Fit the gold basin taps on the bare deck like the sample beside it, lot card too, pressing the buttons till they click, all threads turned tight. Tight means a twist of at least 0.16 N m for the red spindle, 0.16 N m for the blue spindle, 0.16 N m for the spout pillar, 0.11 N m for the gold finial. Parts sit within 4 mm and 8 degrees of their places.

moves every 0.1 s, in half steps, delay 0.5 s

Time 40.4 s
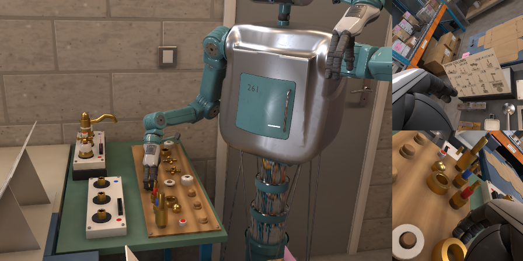C520 R467668580500600500486500401055t515512624i521582625m504582625e517617656 L580540467500600500561500579096t515512623i521394624m504394625e650539482

Rt501512498i500494499m500498499
Rt501517497i499491498m501496499
hold
Rt501516497i499489498m501493499
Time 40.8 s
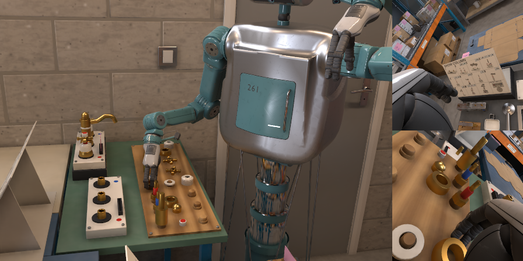C520 R467668580500600500486500401046t515515625i521576626m504576625e517617656 L580540467500600500561500579096t515512623i521394624m504394625e650539482

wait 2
R495480491
R489460478
R472460445e463514450
R456472414
R448478397
R447478395
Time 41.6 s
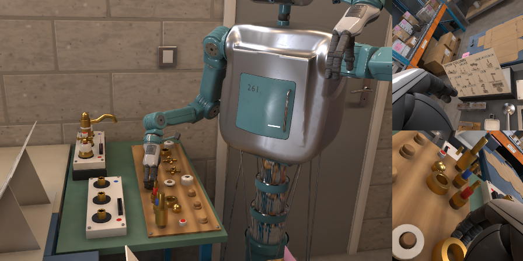C520 R467668580500600500486500401043t516518624i521575625m504576625e517617656 L580540467500600500561500579096t515512623i521394624m504394625e650539482

R448476397
R448476397e446490396
R448478397
R448478397
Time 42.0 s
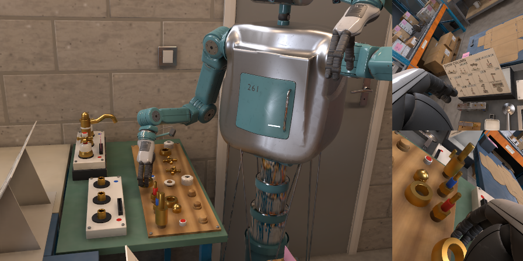C520 R462661569500600500486500401043t516518624i521575625m504576625e509619647 L580540468500600500561500579096t515512623i521394624m504394625e650539482

R448478397
R451478403
R461482420
R473486444
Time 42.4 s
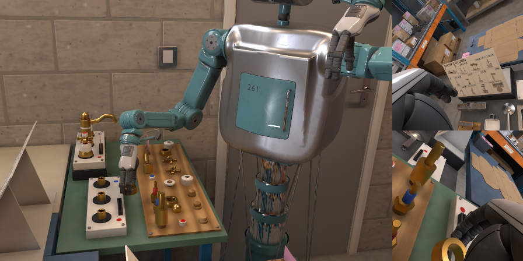C520 R450657547500600500486500401043t516518624i521575625m504576625e495619626 L580540467500600500561500579096t515512623i521394624m504394625e650539482

R487492472
hold
R500500500
hold
